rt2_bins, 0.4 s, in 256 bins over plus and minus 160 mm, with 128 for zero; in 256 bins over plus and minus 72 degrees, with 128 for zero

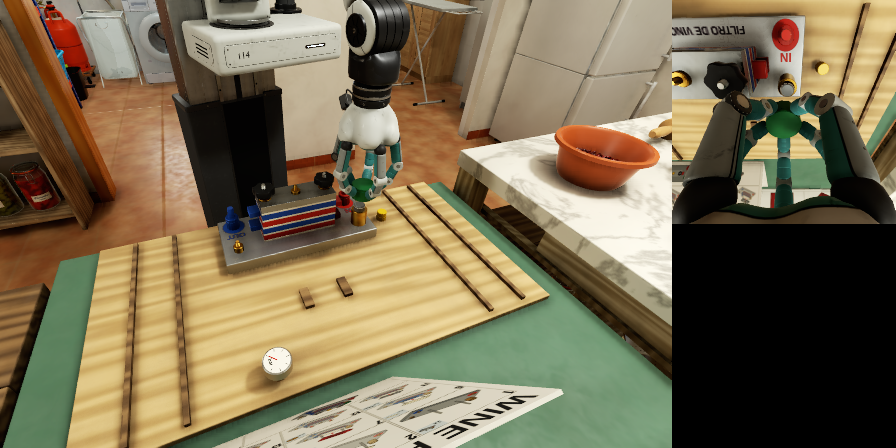R 521 -2 144, 1 0 -100, 94 35 1, 37, tips 0 -26 146, 25 -8 146, 15 22 146, -16 22 146, -26 -9 146. Base. Camera 914 -370 481, -61 48 -63, 60 80 3

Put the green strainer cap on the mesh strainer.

0 115 136 109 128 128 132 219 128 128 128 128 128 128 128 128 128 128 128 128 128 128 128 128 128 128
